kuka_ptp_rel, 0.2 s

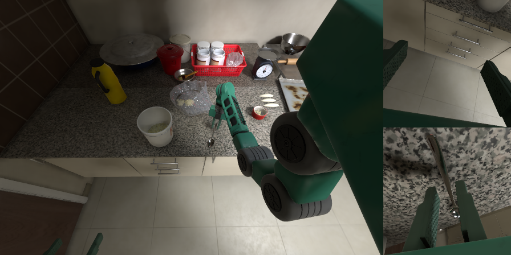R joints 72 -27 63 59 130 148 -29, 149 -565 29, 6 34 -94, -98 18 0, 23. L joints -2 -23 84 45 81 -104 146, 522 35 234, 22 -75 -62, -96 -28 0, 104. Torso joints 410. Base. Head -80 56. Camera 212 -70 741, 9 -55 -83, -99 -17 0

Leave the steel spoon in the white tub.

R: PTP_REL {A1 -0.67, A2 0.54, A3 -2.92, A4 0.95, A5 1.86, A6 -3.03, A7 2.29}
L: PTP_REL {A1 -0.03, A2 0.06, A3 -0.04, A4 -0.03, A5 -0.02, A6 0.06, A7 -0.02}
